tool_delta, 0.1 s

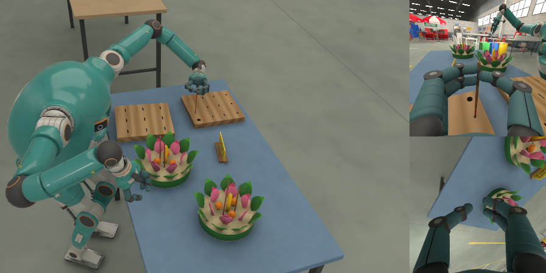R -126 1012 902, 33 91 24, 42 -37 83, 17, tips 0 -18 146, 12 16 146, -12 17 146. L 49 1109 1626, -2 -1 -100, -100 -1 2, 0, tips 0 9 130, 12 -7 131, -12 -7 131. Base. Camera 2024, 5 65 76, 100 -8 0

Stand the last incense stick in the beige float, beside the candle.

R500500500500500500501t500501500i500500500m500500500 L509500500500500500501t500496498i500502499m500503499 B500500500
